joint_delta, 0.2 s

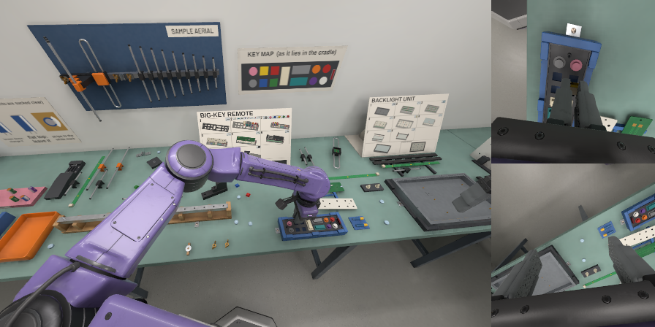R joints 148 74 46 95 -29 -128 62, 461 -450 1164, 0 0 -100, 0 100 0, 94. L joints 96 -3 66 73 -53 -82 25, 481 -86 915, 0 0 -100, 94 34 0, 11. Torso joints 805. Base. Head 14 46. Camera 129 20 1522, 68 17 -72, 25 -97 0

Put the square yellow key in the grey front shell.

L496499497497495505497497 B500500500
